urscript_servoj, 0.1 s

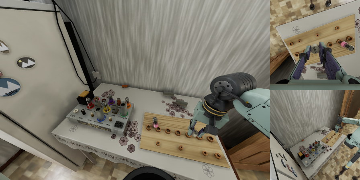R joints 96 106 -65 129 -63 99 -132, 518 -153 176, 0 -1 -100, 18 98 -1, 25. Torso joints 573. Base. Head 20 38. Camera 237 30 566, 74 27 -62, 34 -94 0
servoj([1.6780, 1.8419, -1.1374, 2.2477, -1.0947, 1.7266, -2.2964])
rq_move(201)
set_torso([0.573])
set_base([0.000, 0.000, 0.0000])
set_head([0.3502, 0.6628])

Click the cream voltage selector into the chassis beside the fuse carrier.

servoj([1.5849, 1.8850, -1.0913, 2.2907, -1.0173, 1.7018, -2.2304])
rq_move(222)
set_base([0.000, 0.000, -0.0001])
